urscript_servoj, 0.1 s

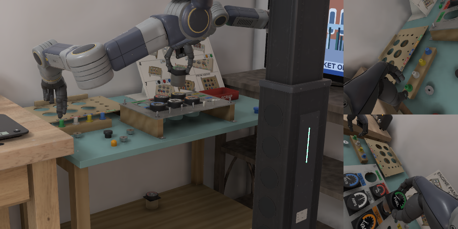R joints 38 80 -88 121 46 -73 54, 434 -38 183, 12 0 -99, 85 51 10, 50, tips 15 15 124, 24 80 125, 6 80 125, -10 43 56, -22 41 51. L joints 84 71 -91 84 92 -55 -37, 483 404 78, 0 0 -100, -87 50 0, 27, tips 15 -26 124, 23 -67 125, 6 -68 125, -10 -40 66, -21 -39 59. Torso joints 575. Base. Camera -924 1022 500, 77 -58 -27, -60 -80 1
servoj([0.6597, 1.3946, -1.5403, 2.1168, 0.8035, -1.2768, 0.9466]) # right
rq_move(123) # right
set_thumb([0.015, 0.015, 0.124]) # right
set_index([0.024, 0.080, 0.125]) # right
set_middle([0.006, 0.080, 0.125]) # right
set_ring([-0.010, 0.043, 0.056]) # right
set_little([-0.022, 0.041, 0.051]) # right
servoj([1.4657, 1.2346, -1.5895, 1.4612, 1.6042, -0.9668, -0.6404]) # left
rq_move(184) # left
set_thumb([0.015, -0.026, 0.124]) # left
set_index([0.023, -0.067, 0.125]) # left
set_middle([0.006, -0.068, 0.125]) # left
set_ring([-0.010, -0.040, 0.066]) # left
set_little([-0.021, -0.039, 0.059]) # left
set_torso([0.575])
set_base([0.000, 0.000, 0.0000])

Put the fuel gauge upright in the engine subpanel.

servoj([0.4551, 1.4147, -1.5123, 2.0337, 0.7771, -1.3270, 1.0028]) # right
rq_move(162) # right
set_thumb([0.016, 0.030, 0.122]) # right
set_index([0.023, 0.071, 0.124]) # right
set_middle([0.006, 0.072, 0.123]) # right
set_ring([-0.011, 0.043, 0.056]) # right
set_little([-0.021, 0.041, 0.051]) # right
rq_move(183) # left
set_middle([0.006, -0.067, 0.125]) # left
